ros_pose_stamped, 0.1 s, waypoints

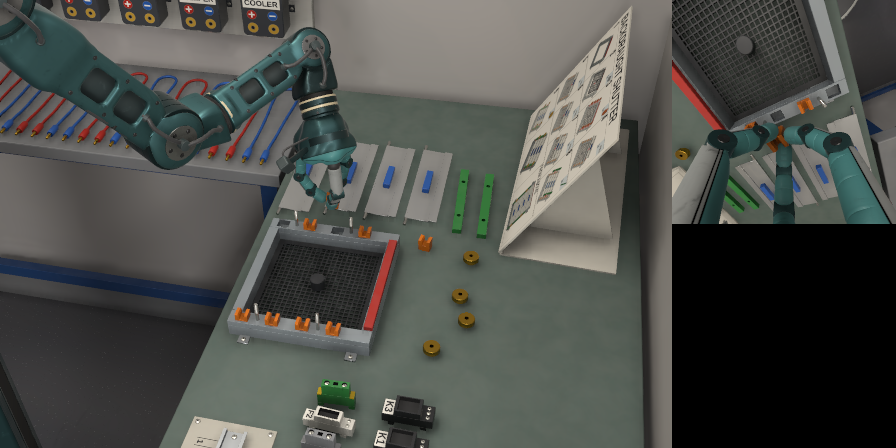R 497 68 108, 1 0 -100, 9 100 0, 10, tips 0 -16 152, 8 4 150, -13 7 152. Base. Camera 61 -965 1022, 30 69 -66, 90 -43 -4
pose: {position: {x: 0.4969, y: 0.0678, z: 0.1076}, orientation: {x: 0.043, y: 0.999, z: 0.001, w: 0.004}}
gripper: {position: 0.0100}
thumb: {thumb_x: 0.0000, thumb_y: -0.0161, thumb_z: 0.1522}
index: {index_x: 0.0077, index_y: 0.0045, index_z: 0.1500}
middle: {middle_x: -0.0129, middle_y: 0.0075, middle_z: 0.1517}
base: {forward: 0.0000, left: 0.0000, turn_left: 0.000}

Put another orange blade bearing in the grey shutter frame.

pose: {position: {x: 0.5036, y: 0.0645, z: 0.1046}, orientation: {x: 0.043, y: 0.999, z: 0.004, w: -0.002}}
gripper: {position: 0.0000}
thumb: {thumb_x: 0.0000, thumb_y: -0.0093, thumb_z: 0.1492}
index: {index_x: 0.0051, index_y: 0.0027, index_z: 0.1488}
middle: {middle_x: -0.0050, middle_y: 0.0025, middle_z: 0.1477}
base: {forward: -0.0014, left: 0.0000, turn_left: 0.011}
